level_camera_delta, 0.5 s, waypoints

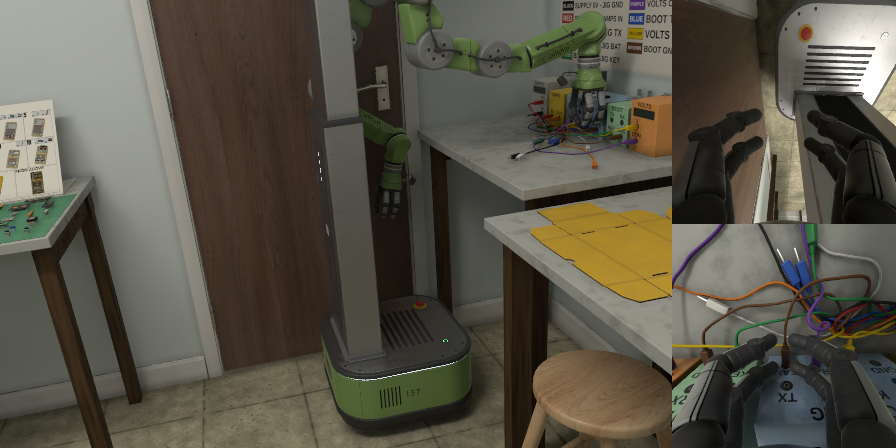R 682 395 1708, 0 100 0, -19 0 98, 11, tips 18 -15 146, 18 12 146, -18 14 146, -18 -14 145. L 97 705 1959, -25 97 -5, 19 0 -98, 50, tips 18 33 146, 18 -33 146, -18 -33 146, -18 33 146. Base. Camera 1305, -4 35 94, 99 10 0

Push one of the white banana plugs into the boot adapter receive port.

R472485458500593501512t500495500i500507501m500506501r500495501 L499500500500500499501t500500500i500500501m500500501r500500501 B500500500
